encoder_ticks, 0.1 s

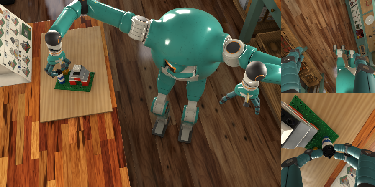R joints -39 84 75 105 94 -92 37, 331 -590 894, 10 -7 -99, 82 -56 12, 24, tips 0 -21 126, 12 21 130, -12 21 130. L joints 105 95 -33 121 -58 115 -27, 371 296 1032, 1 0 -100, 0 -100 0, 126, tips 0 75 145, 12 -74 147, -12 -74 147. Torso joints 348. Base. Camera 1152 112 2158, -53 -17 -83, -29 96 -1
1606,3004,2906,3240,3119,998,2468,24,0,-21,126,12,21,130,-12,21,130,3242,3124,1677,3422,1385,3359,1741,126,0,75,145,12,-74,147,-12,-74,147,348,0,0,2048

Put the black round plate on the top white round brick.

1606,3003,2903,3243,3118,1001,2469,31,0,-25,128,12,25,130,-12,25,130,3242,3124,1677,3422,1385,3359,1740,126,0,75,145,12,-74,147,-12,-74,147,348,0,0,2048
